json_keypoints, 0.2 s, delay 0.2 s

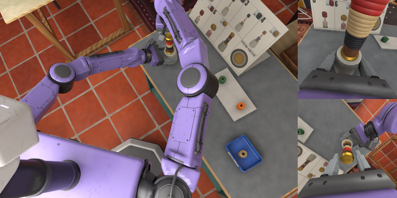R 651 -99 202, 0 0 -100, -14 99 0, 50. L 653 -102 45, 49 -73 -47, -83 -56 0, 67. Base. Camera 131 -242 1070, 25 17 -95, 25 -96 -11
{"right": {"points": [651.1, -99.8, 322.2, 656.0, -134.2, 202.1, 646.1, -64.6, 202.4]}, "left": {"points": [594.2, -14.0, 101.6, 616.8, -126.3, 45.2, 689.0, -77.9, 44.9]}, "base": [0.0, 0.0, 0.000]}

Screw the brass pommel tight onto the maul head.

{"right": {"points": [651.9, -100.1, 322.2, 684.0, -112.9, 202.1, 618.9, -86.6, 202.4]}, "left": {"points": [594.0, -14.0, 101.6, 621.0, -123.5, 45.3, 684.8, -80.5, 44.9]}, "base": [-0.1, 0.0, 0.000]}
